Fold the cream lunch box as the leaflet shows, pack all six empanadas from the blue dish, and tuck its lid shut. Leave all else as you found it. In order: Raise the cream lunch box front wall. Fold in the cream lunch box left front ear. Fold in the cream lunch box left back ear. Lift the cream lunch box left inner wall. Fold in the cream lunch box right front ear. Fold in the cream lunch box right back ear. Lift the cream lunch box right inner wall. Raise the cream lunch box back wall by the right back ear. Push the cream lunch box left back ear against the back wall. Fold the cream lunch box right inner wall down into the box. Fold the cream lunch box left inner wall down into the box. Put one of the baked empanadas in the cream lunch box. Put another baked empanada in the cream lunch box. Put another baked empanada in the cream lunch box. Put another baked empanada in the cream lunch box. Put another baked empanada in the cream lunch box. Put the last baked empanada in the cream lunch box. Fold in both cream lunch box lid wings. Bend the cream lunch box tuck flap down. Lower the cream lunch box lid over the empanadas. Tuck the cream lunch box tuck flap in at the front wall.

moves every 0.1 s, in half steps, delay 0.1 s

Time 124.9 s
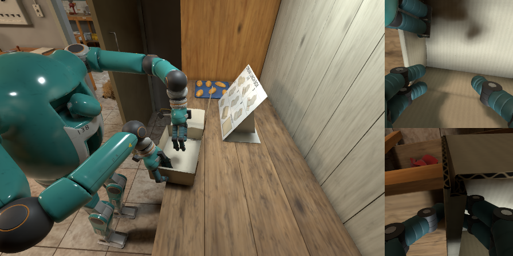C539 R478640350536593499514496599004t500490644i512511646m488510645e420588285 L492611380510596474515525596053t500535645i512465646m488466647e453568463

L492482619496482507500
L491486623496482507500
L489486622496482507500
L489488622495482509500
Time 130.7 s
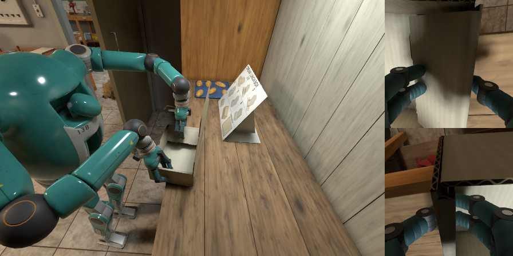C539 R477641350536593493519500598009t500487645i512512646m488512645e422588288 L491634409504600494521505598047t500529645i512465647m488466646e449575477

R501464499t500493500i500507500m500506500 L499520501505500489500t500501500
R501440499t500485500i500516500m500516500 L499518504504500487500t500496499i500506499m500504500
R500434500i500513501m500514501 L497516506504498487500
R503438508502500504500m500509501 L497514509504498487500t500495499m500505499
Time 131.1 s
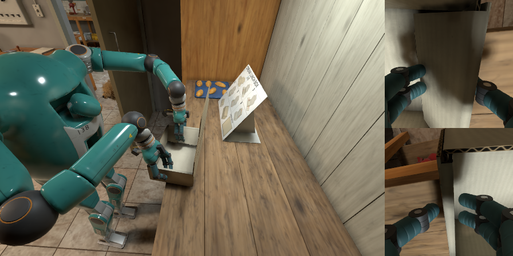C539 R477628349535593493520500598036t500473645i512526646m488526646e423583287 L490637409514599497521500598041t500526645i512468646m488468646e449576478

R509438528507498513500 L499512507501500487500t500496500i500505500m500504500
R521446553513496518500 L499510507497502489500t500496500m500504500
R536464584516494521500 L499510510497500489500i500504500
R550484607519492521500m500501500 L499510510494500489500t500497500i500505500m500504500
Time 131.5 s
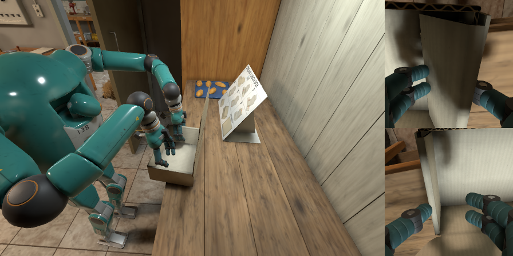C539 R483618364522597504517492598039t500472645i512528647m488527646e431578297 L490639411523597495521500598034t500522645i512471646m488472646e447577482

R560494614520490516500 L499506507491502492500t500497500i500505500
R564498607520490511500 L500504506488504492500t500496499i500505499m500504499
R560500600519490509500 L499504507486504492500t500495498i500506499m500504499
R549504591516490507500 L497502506486504495500t500494498i500507499m500505499
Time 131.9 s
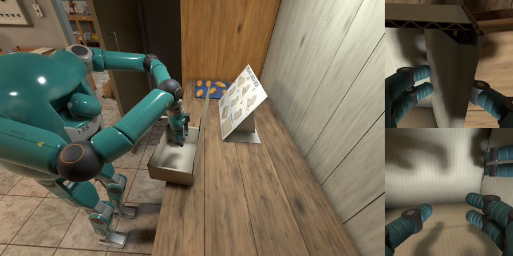C539 R495618385512598518512480597039t500472645i512528647m488528646e439576320 L490639412528595486523507597029t500520644i512473646m488475646e444578489

R536508581509494503500 L500502506487504496500i500507499
R526514569503498500500 L500502506487504496500t500494499i500508499m500504499
R519522556501500499500 L500500506489504498500t500494499i500508499m500505499
R511524541 L500500506490504499500t500493498i500509498m500506499
